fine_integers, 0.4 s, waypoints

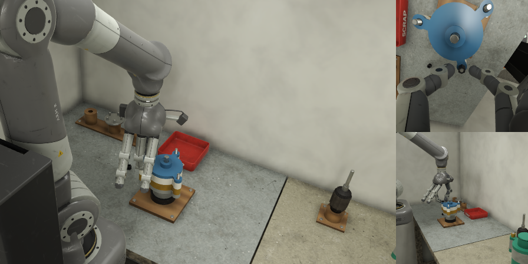R 370 -5 151, 0 0 -100, -95 -30 0, 25, tips 0 -25 176, 30 125 157, 0 23 178, -30 125 157. Camera -376 -415 853, 77 28 -58, 41 -90 11
36966,-542,15082,-25286,18592,-2,2477,0,-2530,17600,3034,12499,15666,0,2277,17823,-3035,12499,15666

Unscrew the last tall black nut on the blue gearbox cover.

36982,-455,15151,-25331,18535,1,0,0,-623,17386,3034,12574,15582,0,447,17600,-3034,12599,15566
